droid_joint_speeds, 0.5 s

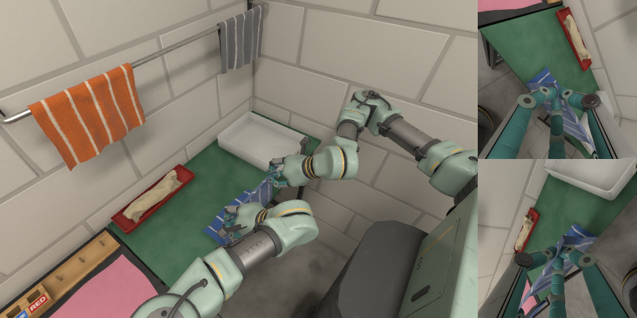R joints 89 33 -86 135 89 -125 -39, 509 -112 1019, 73 0 -69, -69 0 -73, 0, tips 0 -8 147, 6 4 148, -2 2 145. L joints 101 28 -100 133 87 -113 -36, 508 90 1020, 71 0 -70, 70 0 71, 0, tips 0 8 148, 6 -4 147, -5 -4 148. Torso joints 348. Base. Camera 255 346 1625, 45 -53 -72, -78 -62 -3

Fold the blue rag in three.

[0.27, -0.01, 0.06, -0.03, 0.30, -0.01, 0.02, 0.65, 0.000, 0.000, 0.000, 0.000, 0.000, 0.000, 0.000, 0.000, 0.000, 0.22, 0.01, 0.09, -0.01, 0.22, 0.02, -0.06, 0.64, 0.000, 0.000, 0.000, 0.000, 0.000, 0.000, 0.000, 0.000, 0.000, 0.001, 0.000, 0.000, 0.000]
